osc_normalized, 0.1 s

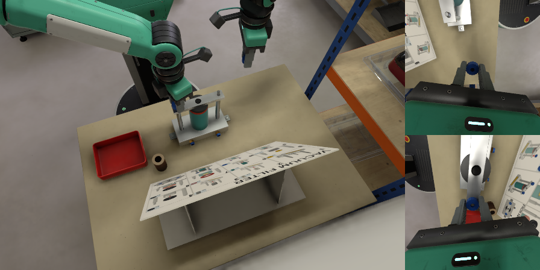R 493 47 173, 1 0 -100, 96 27 1, 26. L 452 269 221, 1 0 -100, -96 27 -1, 26. Base. Camera 888 -3 745, -44 13 -89, 34 94 -3

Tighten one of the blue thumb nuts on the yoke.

[0.000, 0.000, 0.000, 0.000, 0.000, 0.000, 1.00, 0.000, 0.000, 0.000, 0.000, 0.000, 0.000, 0.99, 0.000, 0.000, 0.000]
